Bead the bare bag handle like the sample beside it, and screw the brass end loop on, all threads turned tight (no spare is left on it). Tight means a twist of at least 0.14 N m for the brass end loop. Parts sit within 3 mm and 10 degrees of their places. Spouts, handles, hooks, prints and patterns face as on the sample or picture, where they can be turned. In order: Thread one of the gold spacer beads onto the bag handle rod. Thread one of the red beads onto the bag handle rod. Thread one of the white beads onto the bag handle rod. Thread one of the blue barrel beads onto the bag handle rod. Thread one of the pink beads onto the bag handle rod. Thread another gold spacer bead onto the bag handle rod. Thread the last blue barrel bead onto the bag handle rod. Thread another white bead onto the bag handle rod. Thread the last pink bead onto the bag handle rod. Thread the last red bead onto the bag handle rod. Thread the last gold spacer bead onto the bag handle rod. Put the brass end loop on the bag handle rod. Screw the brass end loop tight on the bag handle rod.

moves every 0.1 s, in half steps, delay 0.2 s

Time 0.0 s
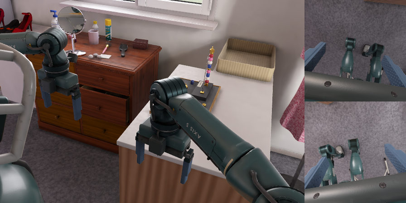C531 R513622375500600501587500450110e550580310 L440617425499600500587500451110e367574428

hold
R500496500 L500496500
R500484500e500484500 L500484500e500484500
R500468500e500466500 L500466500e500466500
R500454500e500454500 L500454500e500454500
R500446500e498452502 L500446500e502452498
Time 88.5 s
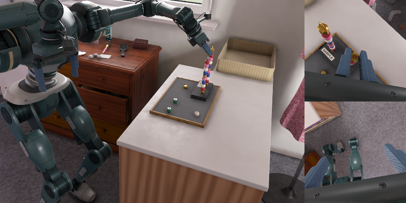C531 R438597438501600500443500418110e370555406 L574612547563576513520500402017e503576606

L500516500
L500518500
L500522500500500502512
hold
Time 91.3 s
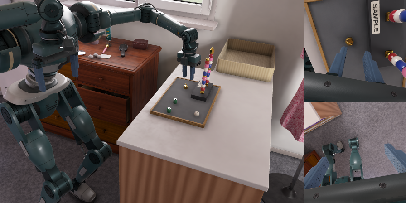C531 R438597438501600500443500418110e370555406 L555654565505600503576498434033e498586615

L497510506
L500504502
hold
L500500500
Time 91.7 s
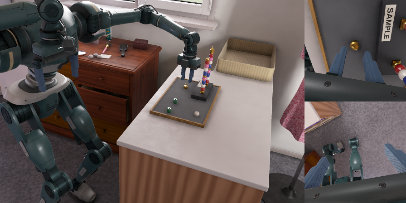C531 R438597438501600500443500418110e370555406 L554657567500600500579500439033e498587615

L500502500
L500512502
L500524502
L500532502
L500534502
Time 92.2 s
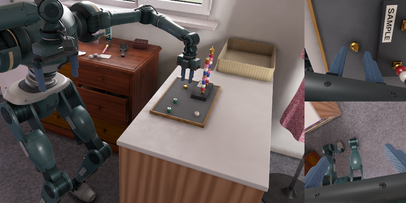C531 R438597438501600500443500418110e370555406 L554660567500600501579500439033e499588615

L500532500
L500526500
L500514500
hold
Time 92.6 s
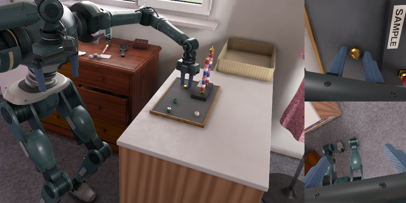C531 R438597438501600500443500418110e370555406 L554666567500600501579500439033e499589614

hold
L500500500498500500467
hold
L500500500
hold
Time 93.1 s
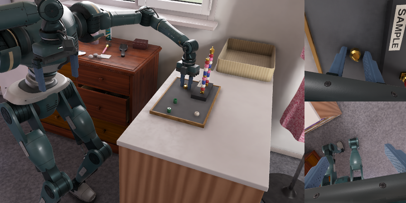C531 R438597438501600500443500418110e370555406 L554667567500600500579500439026e499589614

hold
hold
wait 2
L500482500
L500462500500498500500
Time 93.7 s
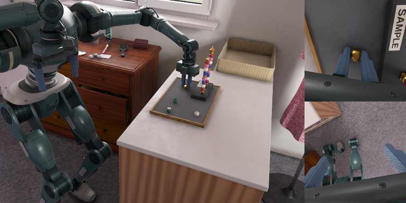C531 R438597438501600500443500418110e370555406 L554667567500600500579500439020e499589614

L500442500500486500500
L500432498500474502500
L505426493500466502500
L512426488500464500500
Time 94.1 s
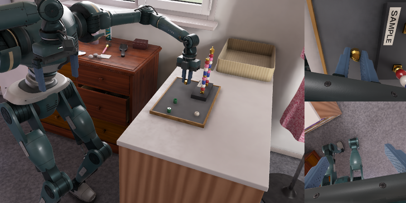C531 R438597438501600500443500418110e370555406 L554656567500600500584500446020e498587615

L515430482502464500500e511476482
L518432479500464500500
L520432477500462500500
L520432477500462502500
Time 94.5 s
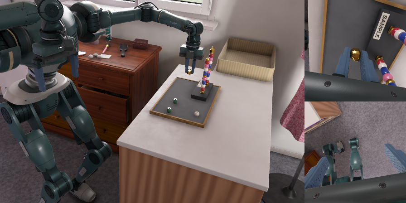C531 R438597438501600500443500418110e370555406 L557641563500600500596500470020e500583612

L520430475500462500500
L520430475500464500500
L520430477500464500500
L520432477500462500500
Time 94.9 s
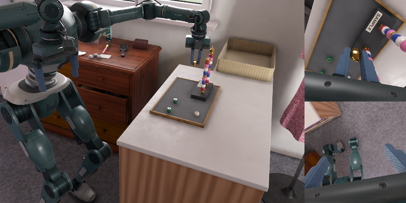C531 R438597438501600500443500418110e370555406 L561628559500600500600500495020e503580607

L520438475500462500500
L523444473500464500500
L525454470500466500500
L527466468500468500500
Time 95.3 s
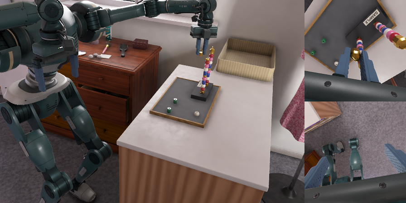C531 R438597438501600500443500418110e370555406 L565615554500600500597500522020e506575599

L527482470500472500500
L525494474500472500500
L515500482500444500500
L505502493500408500500e502490488
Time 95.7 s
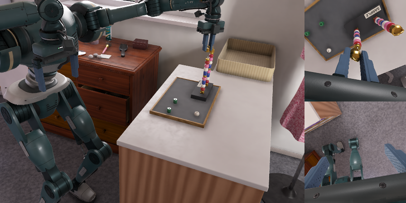C531 R438597438501600500443500418110e370555406 L571608547500600500589500546020e509570585

L500500500500390500500
L500498502500388502500
L500500500500388502500
L500502500500386502500
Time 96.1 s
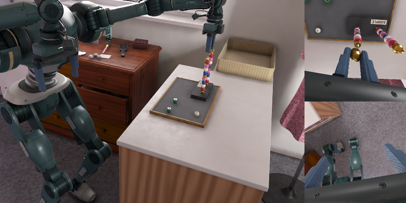C531 R438597438501600500443500418110e370555406 L572608546500600500545500589020e509569584

L500500500500386500500
L500500500500386502500
L500500500500386502500
L500500500500386502500
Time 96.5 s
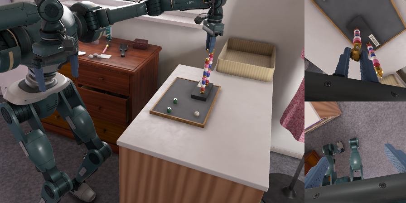C531 R438597438501600500443500418110e370555406 L572608546500600500455500590020e509569584

L500500500500386500500
L500500500500394502500
L500500500500432502500
hold
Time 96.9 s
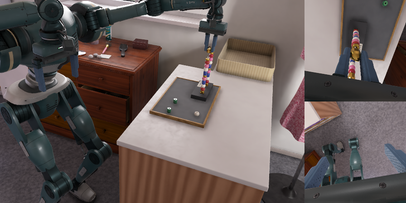C531 R438597438501600500443500418110e370555406 L572609546500600500405500530020e509569584

hold
L500500500500500500500
hold
L500502502
L499510504
L499520506
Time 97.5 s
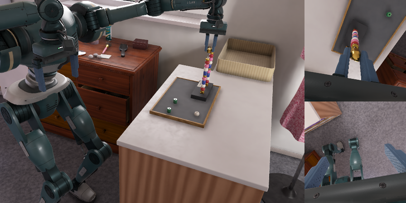C531 R438597438501600500443500418110e370555406 L572609546500600500402500519020e509569583

L501524504
L501520504
L499514504
L500512502
